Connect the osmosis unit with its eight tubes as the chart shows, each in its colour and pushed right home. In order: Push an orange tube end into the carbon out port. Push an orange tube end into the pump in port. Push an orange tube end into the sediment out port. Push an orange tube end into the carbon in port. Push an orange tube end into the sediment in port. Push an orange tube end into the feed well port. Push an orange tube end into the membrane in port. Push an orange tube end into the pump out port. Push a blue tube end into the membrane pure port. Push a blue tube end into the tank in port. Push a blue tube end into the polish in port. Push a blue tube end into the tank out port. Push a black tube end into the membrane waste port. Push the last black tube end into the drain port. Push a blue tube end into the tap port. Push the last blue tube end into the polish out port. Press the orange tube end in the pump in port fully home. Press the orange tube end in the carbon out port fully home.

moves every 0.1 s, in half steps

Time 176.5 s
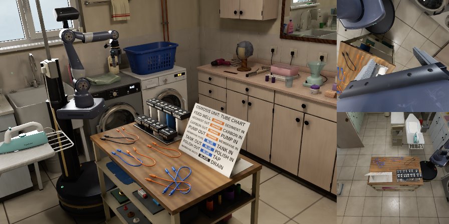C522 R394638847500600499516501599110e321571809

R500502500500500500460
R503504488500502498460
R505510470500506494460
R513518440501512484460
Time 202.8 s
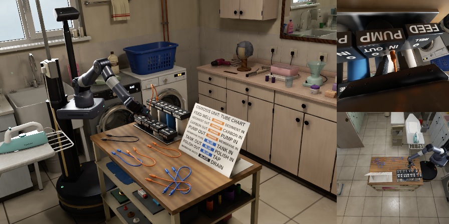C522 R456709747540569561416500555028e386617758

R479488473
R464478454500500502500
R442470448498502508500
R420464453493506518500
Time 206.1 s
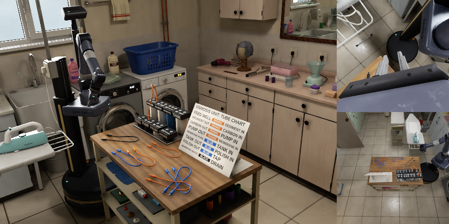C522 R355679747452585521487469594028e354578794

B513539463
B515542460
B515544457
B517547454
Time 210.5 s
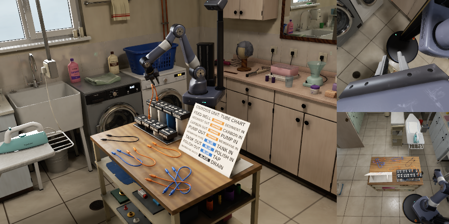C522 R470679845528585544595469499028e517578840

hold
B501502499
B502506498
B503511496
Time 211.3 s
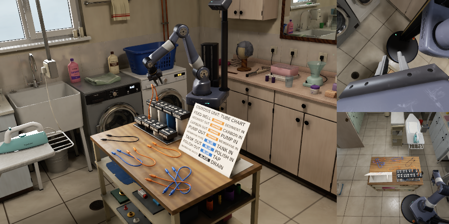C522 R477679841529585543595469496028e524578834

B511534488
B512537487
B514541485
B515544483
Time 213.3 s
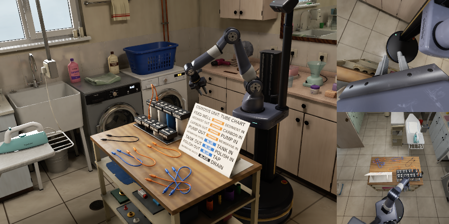C522 R558679763542585531589469465028e600578742

B522566475
B522565476
B521563477
B520561477
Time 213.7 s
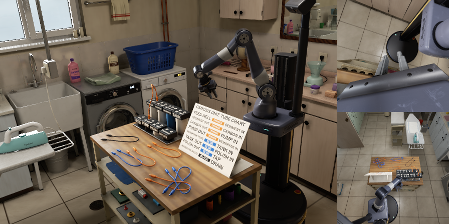C522 R573679743544585528586469458028e612578718

B520559478
B519556480
B518554480
B517550481
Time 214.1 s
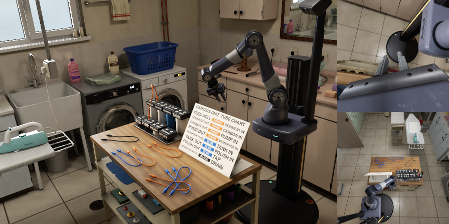C522 R584679724546585525583469453028e622578696

B515546483
B514544484
B513539486
B512535487
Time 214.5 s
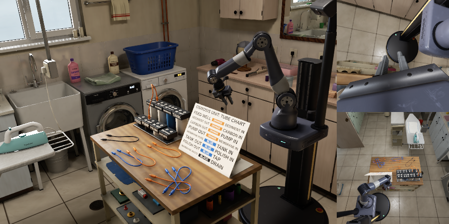C522 R592679709547585523580469449028e628578679

B510530488
B508526490
B507522492
B506517494
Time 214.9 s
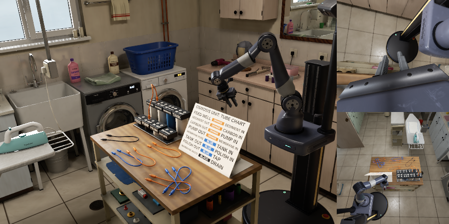C522 R596679699548585521579469446028e632578669

B504513495
B502509497
hold
B500502497
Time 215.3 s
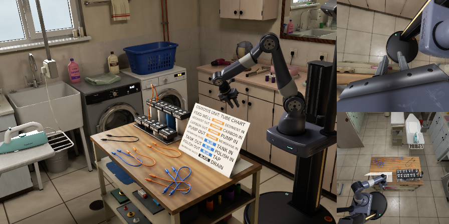C522 R597679696548585521578469446028e633578665

B500505491
B500511484
B500515478
B501519472
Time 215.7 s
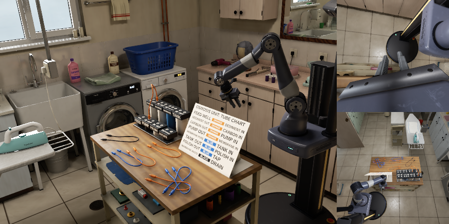C522 R601679696549585519576469442028e635578664

B501523465
B501527459
B501531454
B501535449
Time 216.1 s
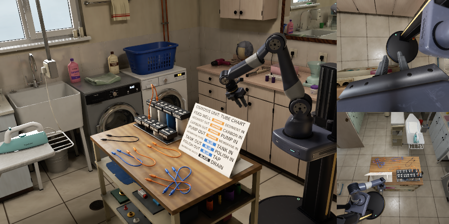C522 R611679696551585512568469433028e641578659

B501538443
B502542437
B502544434
B502547429
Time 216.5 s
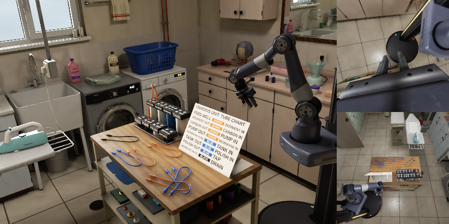C522 R627679692552585503554469422028e650578651

B503549426
B503551425
B503553420
B503554419
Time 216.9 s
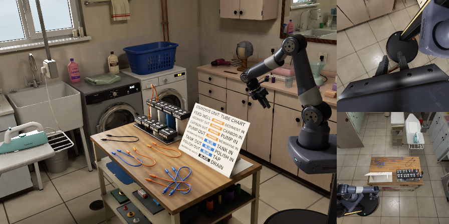C522 R645679683551585490534469411028e658578638

B504556417
B504556417
B504555416
B504556416
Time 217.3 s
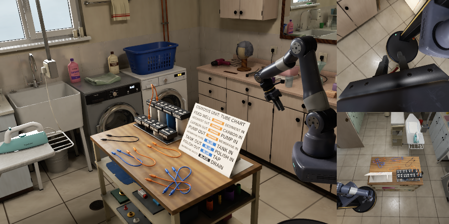C522 R662679670547585477510469405028e662578623

B503554419
B503553420
B503552422
B503550426
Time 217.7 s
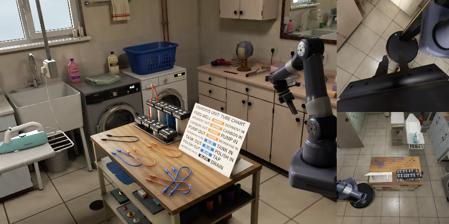C522 R675679652540585467487469406028e663578607

B503548427
B503547429
B502544435
B502540440
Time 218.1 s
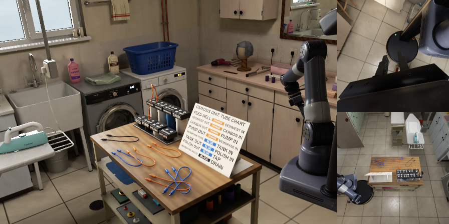C522 R682679636532585459467469411028e661578594

B502537444
B501534449
B500531454
B500527460
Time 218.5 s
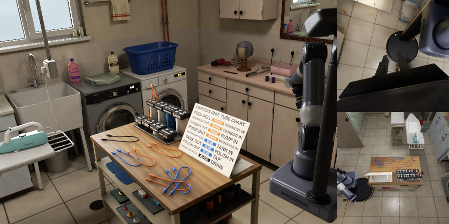C522 R684679623525585454453469417028e657578584

B501523466
B501518473
B500514479
B500509486
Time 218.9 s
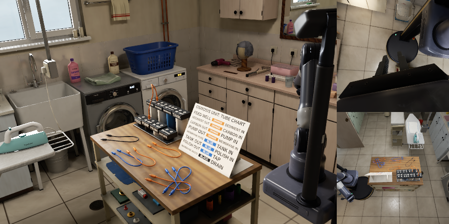C522 R685679615521585452446469422028e654578579

B500505492
B500503497
B500507500
B500514501
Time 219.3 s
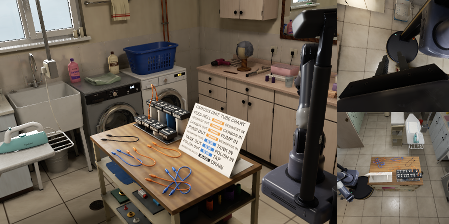C522 R684679614520585452445469422028e653578578

B499522500
B499529500
B499536500
B500541500
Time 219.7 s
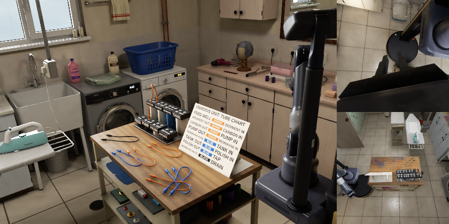C522 R674679607520585452445469422028e643578571

B499547499
B499552499
B499558500
B499562500
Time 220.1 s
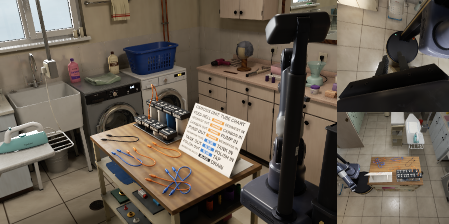C522 R655679595520585452445469423028e623578559

B499564499
B499568499
B499571500
B499571500
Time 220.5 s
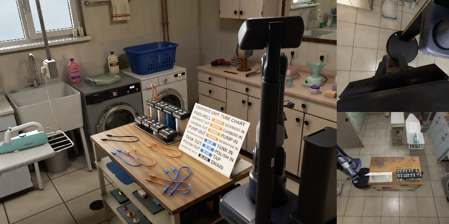C522 R629679579520585452445469423028e598578543

B499569499
B499569499
B499570500
B499567500
